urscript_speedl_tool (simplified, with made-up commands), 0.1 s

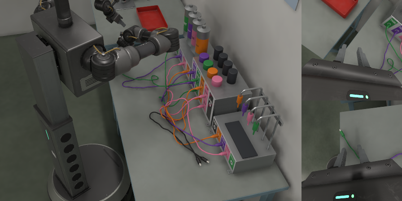R -186 1284 1665, -22 82 52, 92 0 39, 34. L -187 1201 1889, 45 82 36, 63 0 -78, 34. Base. Camera 1420, 0 70 71, 100 1 0

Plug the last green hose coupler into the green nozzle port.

right: speedl(in_tool([0.118, -0.093, 0.211, 0.34, -0.03, -0.46]), a=5)
right: rq_move(175)
left: speedl(in_tool([0.000, 0.000, 0.000, 0.00, 0.00, 0.00]), a=5)
left: rq_move(177)
set_base([0.000, 0.000, 0.00])
